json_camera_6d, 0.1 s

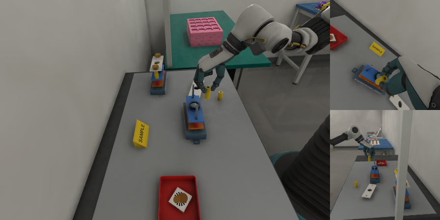R 149 -76 592, 7 74 67, -100 4 6, 13, tips 14 33 124, 23 60 125, 6 62 125, -10 42 57, -22 41 51. Base. Camera 538, -7 -74 -67
{"arm": {"position": [0.149, -0.076, 0.592], "rotation": [-0.017, 0.674, -0.738, -0.997, 0.044, 0.062], "gripper": 0.013, "thumb": [0.014, 0.033, 0.124], "index": [0.023, 0.060, 0.125], "middle": [0.006, 0.062, 0.125], "ring": [-0.010, 0.042, 0.057], "little": [-0.022, 0.041, 0.051]}, "base": [0.000, 0.000, 0.000]}

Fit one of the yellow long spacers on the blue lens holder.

{"arm": {"position": [0.117, -0.066, 0.557], "rotation": [-0.016, 0.675, -0.738, -0.997, 0.042, 0.061], "gripper": 0.000, "thumb": [0.015, 0.040, 0.122], "index": [0.023, 0.056, 0.124], "middle": [0.006, 0.059, 0.124], "ring": [-0.010, 0.043, 0.057], "little": [-0.021, 0.041, 0.051]}, "base": [0.000, 0.000, 0.000]}
